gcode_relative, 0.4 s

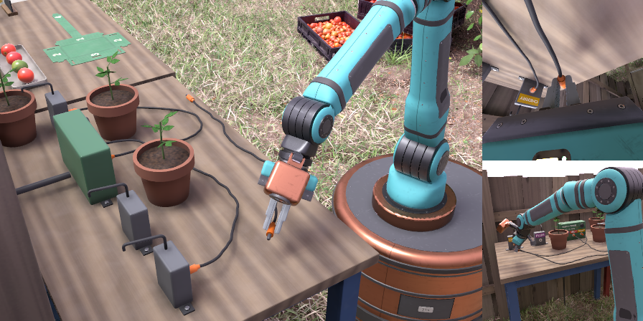R 804 176 876, 54 16 -83, -61 75 -25, 13. Camera 1392 873 1661, -49 -66 -57, -79 61 -2

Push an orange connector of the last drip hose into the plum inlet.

G91 G1 X39.8 Y-40.9 Z3.7 A-4.6 B-2.7 C-14.5 S0.2
